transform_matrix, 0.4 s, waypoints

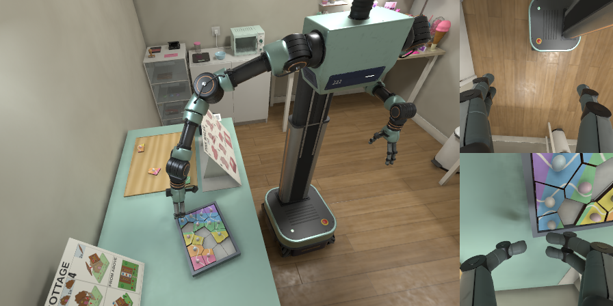R 219 -767 55, 15 -23 -96, 98 14 13, 26, tips 0 -22 129, 12 21 131, -12 21 131. L 172 242 85, 0 -3 -100, -100 7 0, 126, tips 0 75 145, 12 -74 147, -12 -74 147. Base. Camera 831 -639 930, -71 14 -69, 24 97 -5
right matrix: -0.105 0.982 0.155 0.219 0.964 0.139 -0.228 -0.767 -0.246 0.125 -0.961 0.055; gripper: 0.026; thumb: 0.000 -0.022 0.129; index: 0.012 0.021 0.131; middle: -0.012 0.021 0.131
left matrix: -0.067 -0.998 -0.004 0.172 -0.997 0.067 -0.032 0.242 0.032 0.002 -0.999 0.085; gripper: 0.126; thumb: 0.000 0.075 0.145; index: 0.012 -0.074 0.147; middle: -0.012 -0.074 0.147
base: 0.000 0.000 0.000

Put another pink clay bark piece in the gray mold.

right matrix: 0.080 0.983 0.164 0.208 0.934 -0.016 -0.357 -0.806 -0.348 0.182 -0.920 0.055; thumb: 0.000 -0.023 0.129
left matrix: -0.067 -0.998 -0.004 0.173 -0.997 0.067 -0.033 0.242 0.033 0.002 -0.999 0.085
